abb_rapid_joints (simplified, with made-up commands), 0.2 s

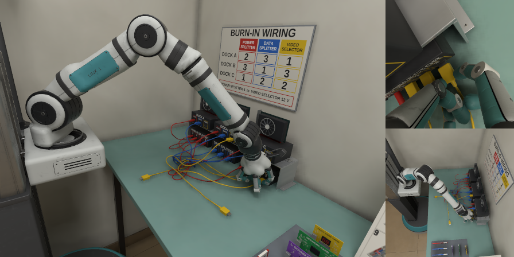R joints 35 47 90 -136 -24 -73, 668 -337 826, 50 0 -87, -87 0 -50, 39, tips 0 28 99, 15 1 144, 16 22 108, -16 22 108, -16 1 143. Torso joints 633. Base. Camera 16 -758 1305, 56 75 -36, 81 -58 6
MoveAbsJ [34.9,46.7,90.3,-135.5,-24.0,-72.8], v10, fine, tool0;
g_MoveTo 38.9;
Set_thumb [0.0,28.3,99.5];
Set_index [15.5,1.1,143.5];
Set_middle [15.8,22.1,108.2];
Set_ring [-15.6,21.8,108.0];
Set_little [-15.7,1.2,143.5];
Set_torso [633.1];
Set_base [0.0,0.0,0.0];

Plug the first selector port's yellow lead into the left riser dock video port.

MoveAbsJ [34.9,47.2,89.9,-131.8,-23.5,-76.2], v80, fine, tool0;
g_MoveTo 38.4;
Set_thumb [0.0,27.8,99.8];
Set_index [-2.5,-1.0,133.7];
Set_middle [15.7,22.1,108.2];
Set_ring [-16.0,21.6,108.2];
Set_little [1.9,-0.8,134.0];
Set_base [0.1,0.1,0.0];
